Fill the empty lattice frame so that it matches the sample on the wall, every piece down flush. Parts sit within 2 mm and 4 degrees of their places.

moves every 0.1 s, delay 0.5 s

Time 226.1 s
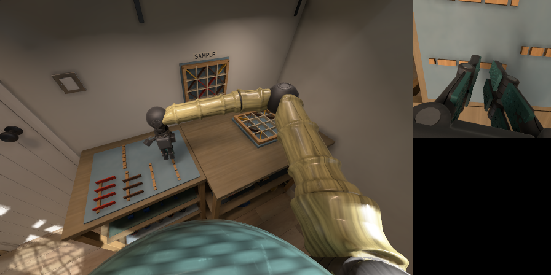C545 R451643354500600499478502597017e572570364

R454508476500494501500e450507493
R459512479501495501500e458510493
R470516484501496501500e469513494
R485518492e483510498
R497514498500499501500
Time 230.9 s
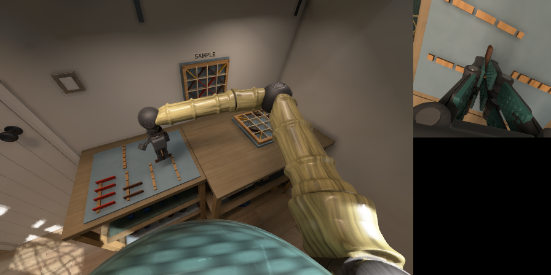C545 R450641353498600499446500584006e566571364

R549500524500495499500e546503484
R548499524500496499500
R548500523500496499500
R549500524500495500500
R548500524500495500500e537503480
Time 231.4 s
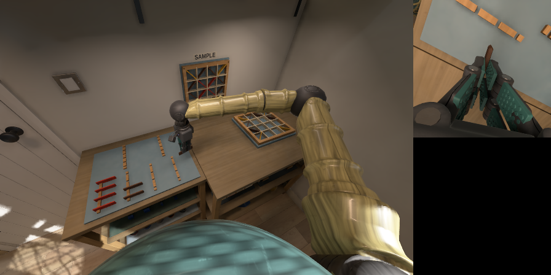C545 R477642366498600500439499579006e594571359

R548500524500495500500e536503479
R548500524500495499500e534504479
R548499524501496499500
R548500523501496500500
R549500524500495500500
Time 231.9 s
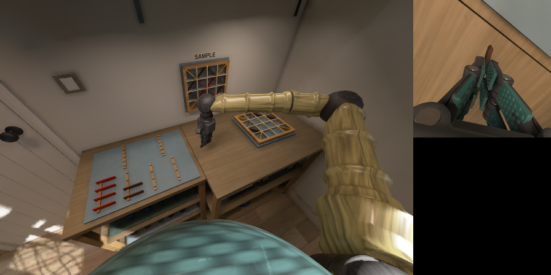C545 R504641379498600499432499573006e618571349

R549499524500495499500
R548499524501495499500e522504481
R548500523501495500500
R548500523500495500500
R548499524500495499500
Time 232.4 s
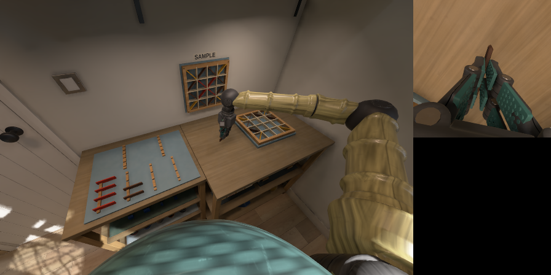C545 R530642391498600500425499567006e636573337

R548500524500496499500
R548500524501496500500e513503486
R549499523501495500500e512505487
R548499523500495499500e509503490
R548499524500495499500e507501492
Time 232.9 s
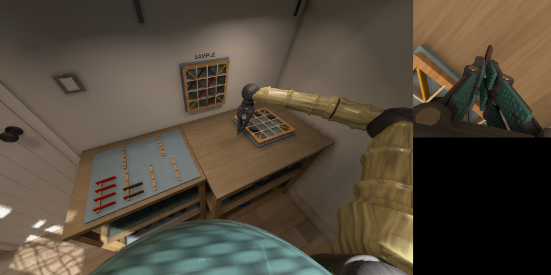C545 R557641404497600499419498559006e647574327

R547500524501495499500e505501494
R547500523501496500500e503502497
R548499524501496500500
R548500524501495499500
R547501524501495499500
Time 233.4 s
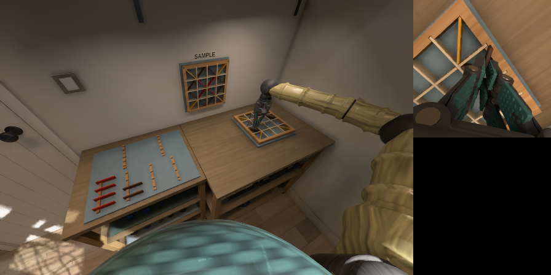C545 R584641417497600499414498551006e653575320

R547503523501495499500
R544507522500496499500
R536511519500497499500
R521514512501498499500
R508514505
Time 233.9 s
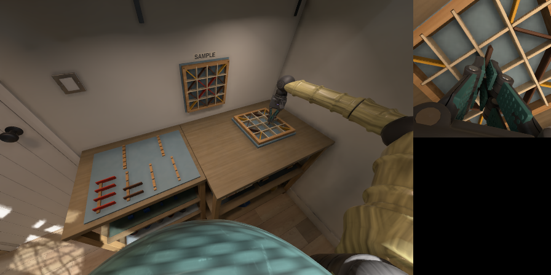C545 R611642430497600499410497543006e655576318

R501508501e500507500
R499502500
hold
hold
hold
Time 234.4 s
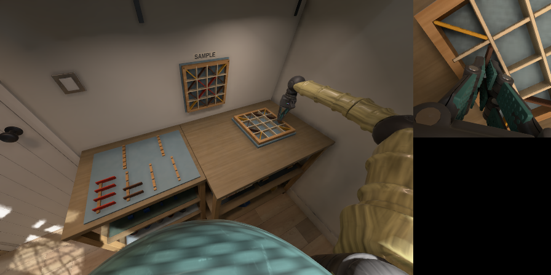C545 R630648439497600499408497538006e652577322

hold
R497499500
hold
R498499500500499500500
hold
R499499499
hold
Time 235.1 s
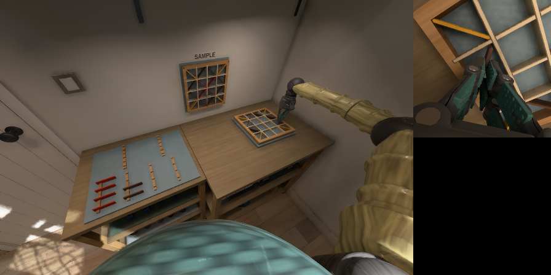C545 R630649439497600500408498538006e652579322

R498499499
R497500499500500499500
R497501499
R498501500499500499500
R499502500
R499503499500500500500
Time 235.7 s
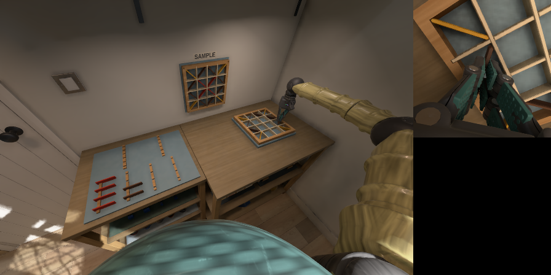C545 R630649439497600500407498537006e652579322

R500503499
R500503499
R499505500
R499506500
R499507500
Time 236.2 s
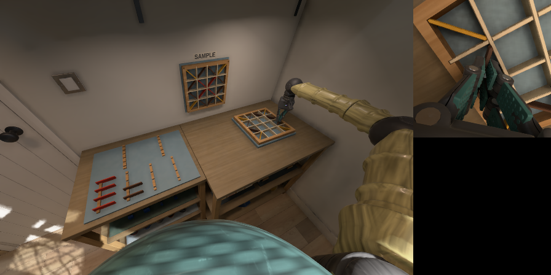C545 R629650439498600499407499537006e651579323

R499507500
R499506499
R499505499
R499504499
hold
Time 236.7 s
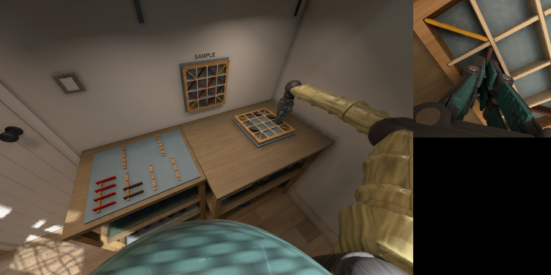C545 R629653439498600499407499537006e651580323

R499500500
hold
hold
R499500500500500500510
R499500500500500500504
